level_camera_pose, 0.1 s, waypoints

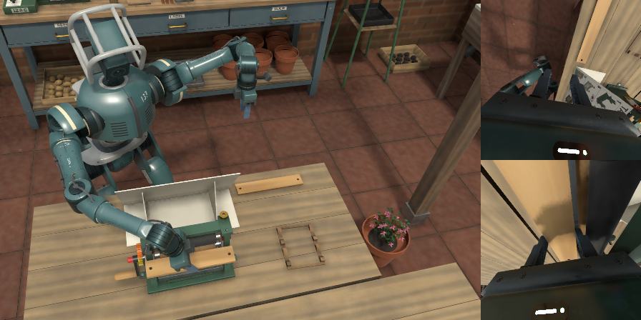R -94 1214 705, 37 91 19, -24 -11 97, 53. L 69 1058 1253, 0 100 0, 25 0 -97, 38. Base. Camera 1372, 4 73 69, 100 -5 0
R477803426537591519476489597053 L517764563500600500525500403038 B500500500

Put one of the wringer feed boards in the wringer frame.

R476806426538591519476490597043 L517765563
